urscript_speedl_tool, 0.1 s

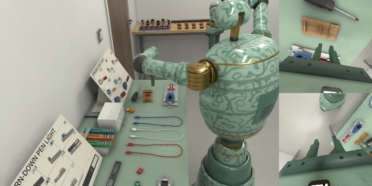R 403 555 1400, 0 100 0, -80 0 -60, 46. L 28 792 1418, 0 100 -1, 7 1 100, 24. Base. Camera 875, -4 52 85, 100 8 0

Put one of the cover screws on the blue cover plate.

speedl(in_tool([0.000, 0.000, 0.000, 0.00, 0.00, 0.00]), a=5) # right
rq_move(149) # right
speedl(in_tool([0.049, 0.072, 0.065, -0.01, -0.02, -1.01]), a=5) # left
rq_move(199) # left
set_base([0.000, 0.000, 0.00])
